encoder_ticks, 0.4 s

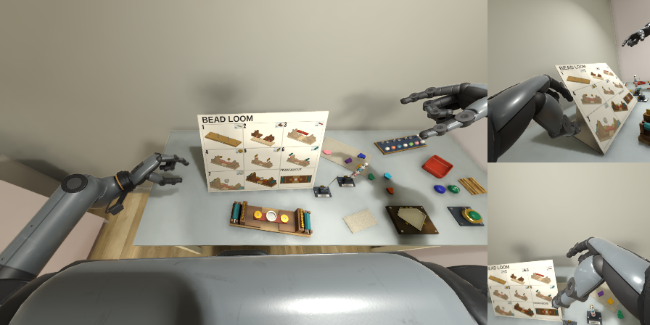R joints -33 59 60 127 113 -72 36, 399 -403 361, 13 75 -64, 98 -17 0, 58, tips 16 -4 124, 28 97 125, 6 44 75, -13 40 66. L joints -33 52 11 132 123 -39 -45, 400 201 144, 19 -74 -65, -72 35 -60, 29, tips 16 -15 124, 26 -77 125, 6 -44 75, -13 -41 67. Torso joints 687. Base. Camera 121 -2 609, 55 -1 -83, -2 -100 0
1675,2718,2733,3494,3332,1233,2456,58,16,-4,124,28,97,125,6,44,75,-13,40,66,1678,2638,2175,3545,3450,1605,1535,29,16,-15,124,26,-77,125,6,-44,75,-13,-41,67,687,0,0,2048

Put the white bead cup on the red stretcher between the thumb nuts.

done
